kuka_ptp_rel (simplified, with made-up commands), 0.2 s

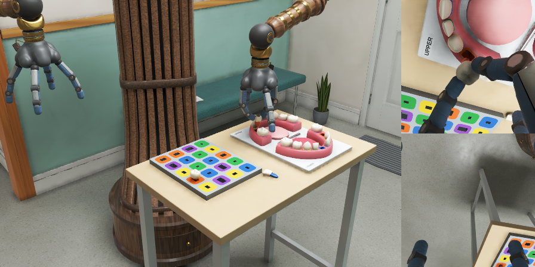R joints 74 77 -91 121 78 -96 -44, 557 -377 231, 0 0 -100, 0 100 0, 195, tips 0 -110 179, 109 0 179, 0 109 179, -109 0 179. L joints 69 82 -113 121 71 -75 -25, 532 330 104, 0 0 -100, -15 99 0, 20, tips 0 19 178, 116 0 177, -1 -20 178, -119 0 176. Torso joints 410. Base. Camera 1859 -44 689, -89 11 -43, 13 99 -2

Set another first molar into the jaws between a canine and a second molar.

L: PTP_REL {A1 -0.18, A2 -1.05, A3 -1.08, A4 -0.84, A5 -1.32, A6 0.56, A7 -0.07}
L: GRIP(4.6)
